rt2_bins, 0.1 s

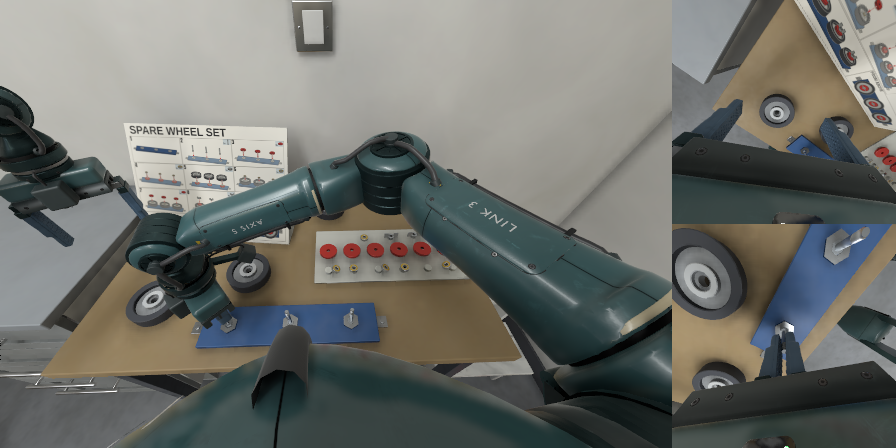R 327 169 58, 0 0 -100, -82 -58 0, 7. L 478 364 181, 0 -1 -100, 36 -93 1, 110. Base. Head -10 45. Camera 110 -14 483, 70 -12 -70, -17 -99 0

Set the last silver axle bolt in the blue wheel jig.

0 128 128 126 128 128 128 255 128 128 128 128 128 128 0 128 128 128 128 128
